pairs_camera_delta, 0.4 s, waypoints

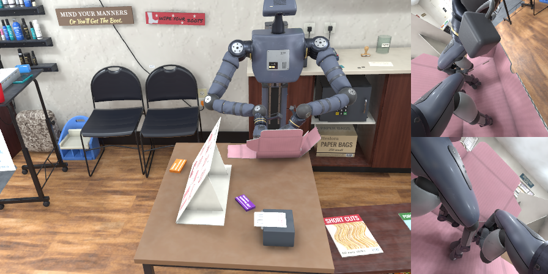R 294 73 1849, 3 99 10, -7 10 -99, 0, tips 21 44 80, 17 46 124, 6 43 75, -10 40 67, -22 38 60. L 385 53 1900, 6 87 48, 98 -15 14, 79, tips 15 0 125, 23 -96 126, 6 -92 125, -10 -41 65, -21 -40 59. Base. Camera 1828, -6 -87 -49

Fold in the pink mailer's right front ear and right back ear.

R: position x=-18 y=-9 z=+6 rotation rx=+0.9 ry=+0.0 rz=-0.1 thumb thumb_x=+0 thumb_y=+0 thumb_z=+0 index index_x=+0 index_y=+2 index_z=+1 middle middle_x=+0 middle_y=+0 middle_z=+0 ring ring_x=+0 ring_y=+0 ring_z=+1 little little_x=+0 little_y=+0 little_z=+0 | L: position x=+5 y=+12 z=+8 rotation rx=+0.7 ry=+0.2 rz=-0.1 grip=+4 thumb thumb_x=+0 thumb_y=+2 thumb_z=+0 index index_x=+0 index_y=+0 index_z=+0 middle middle_x=+1 middle_y=-4 middle_z=+1 ring ring_x=+0 ring_y=+0 ring_z=+0 little little_x=+0 little_y=+0 little_z=+0 | base forward=+0 left=+0 turn_left=+0.0
